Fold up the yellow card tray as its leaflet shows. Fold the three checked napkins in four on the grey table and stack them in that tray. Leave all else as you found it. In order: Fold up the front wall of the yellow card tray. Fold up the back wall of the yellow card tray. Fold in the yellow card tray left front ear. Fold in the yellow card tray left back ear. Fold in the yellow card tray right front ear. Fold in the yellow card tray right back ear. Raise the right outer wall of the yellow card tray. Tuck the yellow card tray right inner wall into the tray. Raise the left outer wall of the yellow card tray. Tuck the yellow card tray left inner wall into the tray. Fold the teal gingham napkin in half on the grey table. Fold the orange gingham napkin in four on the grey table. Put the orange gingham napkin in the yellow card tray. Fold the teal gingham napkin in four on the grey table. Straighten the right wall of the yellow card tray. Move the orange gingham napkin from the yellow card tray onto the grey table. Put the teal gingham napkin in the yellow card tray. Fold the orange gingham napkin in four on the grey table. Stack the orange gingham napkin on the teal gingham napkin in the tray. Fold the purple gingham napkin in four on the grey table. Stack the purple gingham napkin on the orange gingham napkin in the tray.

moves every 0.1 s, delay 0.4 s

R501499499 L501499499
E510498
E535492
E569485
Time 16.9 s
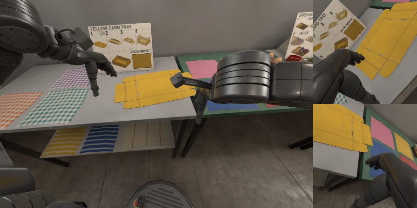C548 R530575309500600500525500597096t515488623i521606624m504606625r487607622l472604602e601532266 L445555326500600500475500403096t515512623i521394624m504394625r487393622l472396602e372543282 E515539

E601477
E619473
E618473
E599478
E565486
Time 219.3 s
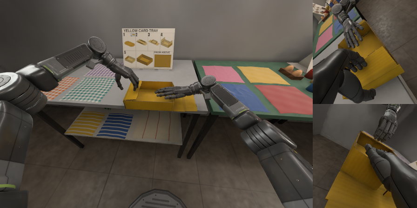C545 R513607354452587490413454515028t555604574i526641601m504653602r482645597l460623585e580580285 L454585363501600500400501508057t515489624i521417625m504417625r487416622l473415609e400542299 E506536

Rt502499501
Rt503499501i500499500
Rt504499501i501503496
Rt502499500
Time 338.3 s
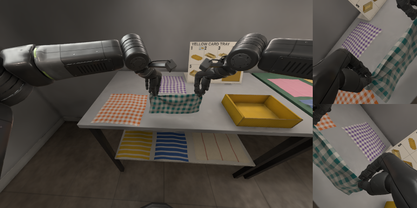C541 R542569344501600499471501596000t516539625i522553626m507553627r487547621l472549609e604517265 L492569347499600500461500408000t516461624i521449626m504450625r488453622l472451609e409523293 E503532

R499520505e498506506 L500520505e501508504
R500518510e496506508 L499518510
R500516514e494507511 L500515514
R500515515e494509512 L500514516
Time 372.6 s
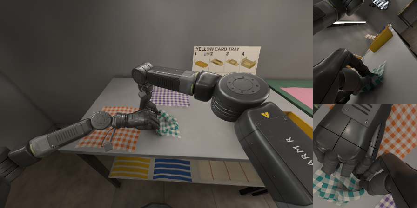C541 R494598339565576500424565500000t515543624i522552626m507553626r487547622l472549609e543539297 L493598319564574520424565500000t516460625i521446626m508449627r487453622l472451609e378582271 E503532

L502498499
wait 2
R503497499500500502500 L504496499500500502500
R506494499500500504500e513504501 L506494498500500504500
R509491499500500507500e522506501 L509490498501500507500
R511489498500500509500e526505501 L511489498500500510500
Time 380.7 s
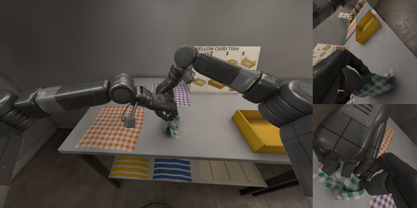C541 R506583339525597501403525500000t515542624i522551626m507552626r487547622l472549609e577543293 L505583319524595521403525500000t516460625i521446626m508449627r487453622l472451609e396547293 E503532

R485514500500500496500 L485514500500500496500
R485513500500500497500 L485513499500500496500
R485513499500500498500 L485513499
R486512500501500498500 L486512500500500498500
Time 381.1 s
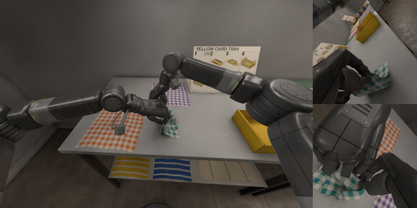C541 R500589339531595500405531500000t515542624i522552626m507553626r487547622l472549609e570543295 L499589319531593521405531500000t516460625i521446626m508449627r487453622l472451609e389554288 E503532

R488511500 L488511500
R490508500500500499500 L490509500500500499500
R493506499500500499500 L493507499
R496503499
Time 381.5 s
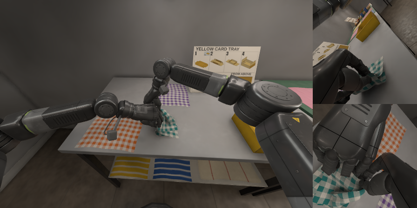C541 R494594339535594500406535500000t515542624i522552626m507553626r487547622l472549609e563545297 L493594319535591521407536500000t516460625i521446626m508449627r487453622l472451609e383560283 E503532

hold
hold
L501499499
hold
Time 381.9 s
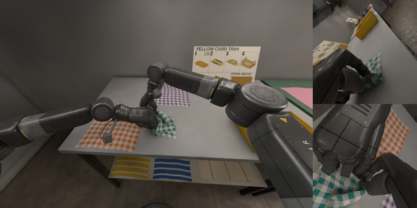C541 R490598340537593500407537500000t515543624i522552626m507553626r487547622l472549609e558547298 L489598319536591521407537500000t516460625i521446626m508449627r487453622l472451609e379563279 E503532

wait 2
R502498499
hold
R502498499
hold
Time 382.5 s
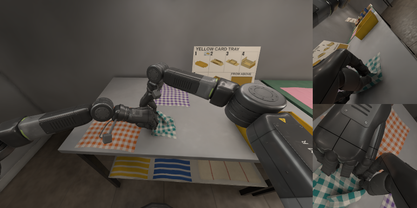C541 R490598340537593501407537500000t515543624i522552626m507553626r487547622l472549609e557547298 L489598319536591520407537500000t516460625i521446626m508449627r487453622l472451609e379563279 E503532

hold
Rt504530483i497479490m498490494r500502500l500502500 L501498499t504466482i499519491m497512493r500498500l499498500
R500498499t502512494i499495497m498501498r500508500l498508501 L500497499t501485492i500505496m496499498r499489501l499492501
R499497499t500488500i499512500m498515500r500517501l499518501 Lt500509499i501489499m496486499r500480501l499481501
Rt500480501i499517500m500514500r500518500l499520500 L499497499t499518500i501486500m497481499r500478500l500479500
R499497499t501476502i499519500m500516500l501515499 Lt499522501i501483500m498483499l501486499
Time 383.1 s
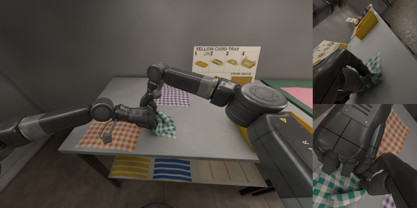C541 R490598340537593501407537500000t515543624i522552626m507553626r487547622l472549609e558547298 L489598319536591520407537500000t516460625i521446626m508449627r487453622l472451609e379563279 E503532

Rt500486501i500511499m500508500r500509499 L499497499t499513501i500490500m499491500l501493499
R499497499t500496500i500503499r500506500l501504499 Lt500504500i500497500l501497499
Rl501502500 L499497499
R499497499 Ll500499500
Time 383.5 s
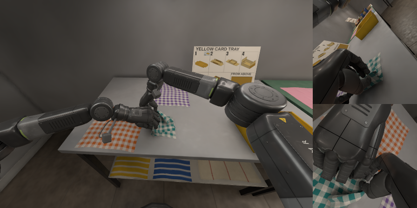C541 R490597340537593501407537500013t515535623i521561626m504564625r487561622l471565610e557547298 L489598319536591520407537500013t516465624i521438625m505437625r487435622l471434610e379563279 E503532

L499497499m500501500
hold
hold
hold
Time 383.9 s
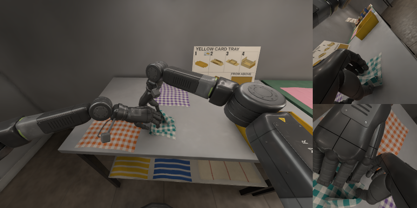C541 R489597340537593501407537500034t515522624i521571625m504571625r487571622l472573609e557546298 L488597319536591520407537500035t515478624i521429625m504428625r487428622l472427609e379563279 E503532

R501491499 L500494499
R501483499e498489499 L499489499e498494499
R503474498 L497482499e497491498
R507471497500502501500 L495479499e496490497
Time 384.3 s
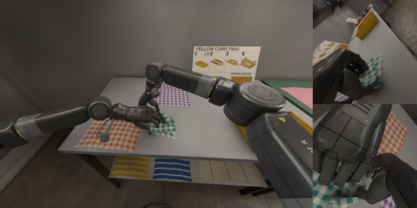C541 R489596340537593501407537500034t515522624i521571625m504571625r487571622l473574609e556546298 L488596319536591521407537500034t515478624i521429625m504429625r487428622l472427609e378563278 E503532

R517476497501508503500 L491478498499498501500
R526485496503514506500 L488482497497495502500
R533493495504517507500 L486487495496492503500
R534495494503518507500 L485492494495490504500
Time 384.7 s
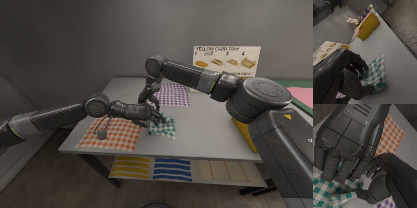C541 R489590340537593501407537500034t515522624i521571625m504571625r487571622l473574609e556543298 L487592319536591521407537500034t515478624i521429625m504429625r487428622l472427609e378561278 E503532

R534496494503518507500 L482495493494490505500
R533497495503518507500e543500483 L481496493494490505500
R534497495503518507500e543500480 L481495494494490505500
R535497495503518507500e541501478 L482495494494489505500
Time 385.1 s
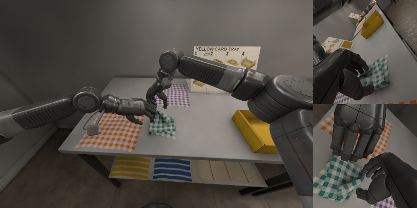C541 R498585338531595498406531516034t515522624i521571625m504571625r487571622l473574609e569540295 L482586319533592520407535493034t515478624i521429625m504429625r487428622l472427609e375556275 E503532

R535497494503517507500 L483495494494490506500
R534497494503517507500 L483495493494490506500
R534497494503517507500 L482496494495490505500
R534497494504517507500 L481496494495489505500
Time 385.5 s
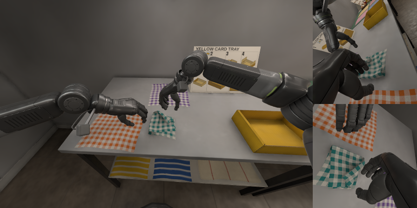C541 R512583336520598496412519544034t515522624i521571625m504571625r487571622l473574609e587540288 L473584316523596515407527475034t515478624i521429625m504429625r487428622l472427609e371553270 E503532

R532497494504517506500 L483495494495490505500
R529497495503515506500 L484495495495491504500
R523497496502512505500e518501480 L488497496496493503500
R518498497501509503500 L490498497497495503500e498496496
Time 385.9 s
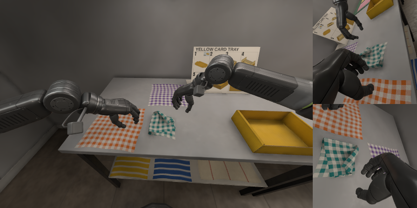C541 R523583335510599497422510562034t515522624i521571625m504571625r487571622l473574609e602542279 L466584314515598511410519462034t515478624i521429625m504429625r487428622l472427609e368550266 E503532

R509498498501505501500 L495498497498497502500
hold
R500499499500500500500
hold
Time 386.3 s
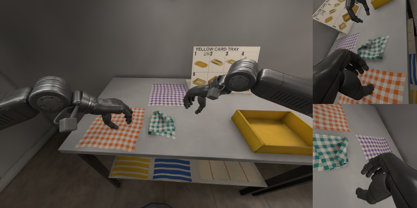C541 R535582333501600500437500578034t515522624i521571625m504571625r487571622l473574609e612544268 L459582312509599506415510449034t515478624i521429625m504429625r487428622l472427609e366549262 E503532

hold
B500503500
B500512500
B500526500
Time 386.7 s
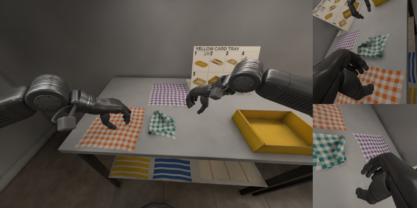C541 R537582333500600501440500580034t515522624i521571625m504571625r487571622l473574609e614543266 L458582311507600504416508447034t515478624i521429625m504429625r487428622l472427609e365547261 E503532

B500540500
B500551501
B500559501
B500562500
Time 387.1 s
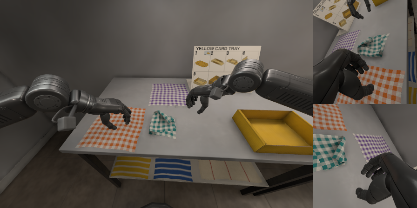C541 R536582333500600500440499580034t515522624i521571625m504571625r487571622l473574609e613543266 L457581311507600504416508447034t515478624i521429625m504429625r487428622l472427609e365547261 E503532

B500562500
B500558500
L501499499 B500550501
B500540500
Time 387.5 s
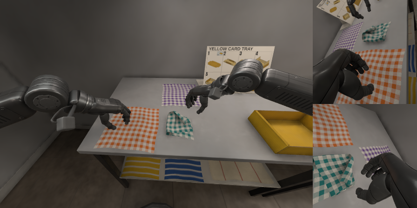C541 R536582333500600500440500580034t515522624i521571625m504571625r487571622l473574609e617543266 L457582312507600504416509447034t515478624i521429625m504429625r487428622l472427609e368548261 E503532

B500528500
B500514500
hold
hold
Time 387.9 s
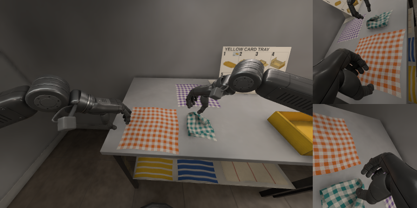C541 R537582333500600500440500580034t515522624i521571625m504571625r487571622l473574609e615543266 L458582311508600504416509447034t515478624i521429625m504429625r487428622l472427609e367547261 E503532

hold
hold
hold
hold
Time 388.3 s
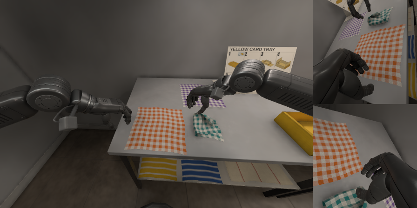C541 R538582332500600500440500580034t515522624i521571625m504571625r487571622l473574609e615543266 L459582311507600504416509447034t515478624i521429625m504429625r487428622l472427609e367547262 E503532

hold
hold
R498501498500502500500t500499500i500501500r500501500l500501500 L502501502500497500500t500501500i500499500m500499500r500499500l500499500
R494503496500504500500 L503503505500494500500
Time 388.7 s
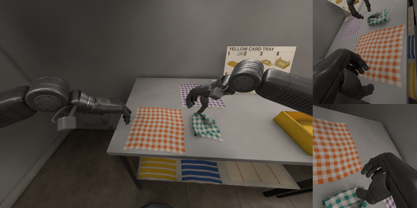C541 R537582333500600500440500580034t515522624i521571625m504571625r487571622l473574609e614543266 L458582312507600505416509447034t515478624i521429625m504429625r487428622l472427609e366548261 E503532

R490507495500506500500r500501500 L505505509499490501500
R487509494500507500500 L507506511499487501500
R485510493500508500500 L508508514498484502500
R484511492500509500500 L509509515498483502500
